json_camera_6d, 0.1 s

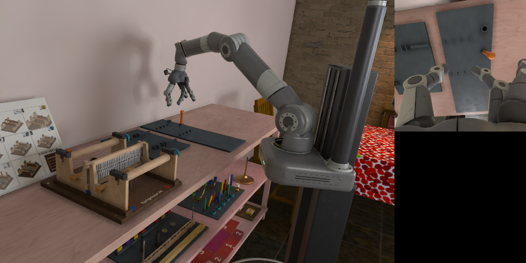R -123 -162 1700, -19 92 35, 64 -16 75, 50, tips 0 -38 176, 30 124 157, 0 36 178, -30 124 157. Base. Camera 543, 9 -95 -30
{"arm": {"position": [-0.123, -0.162, 1.700], "rotation": [-0.746, -0.364, 0.557, 0.639, -0.159, 0.753], "gripper": 0.050, "thumb": [0.000, -0.038, 0.176], "index": [0.030, 0.124, 0.157], "middle": [0.000, 0.036, 0.178], "ring": [-0.030, 0.124, 0.157]}, "base": [0.000, 0.000, 0.000]}

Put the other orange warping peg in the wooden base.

{"arm": {"position": [-0.102, -0.161, 1.748], "rotation": [-0.717, -0.359, 0.597, 0.677, -0.155, 0.720], "gripper": 0.050, "thumb": [0.000, -0.038, 0.176], "index": [0.030, 0.124, 0.157], "middle": [0.000, 0.036, 0.178], "ring": [-0.030, 0.124, 0.157]}, "base": [0.000, 0.000, 0.000]}
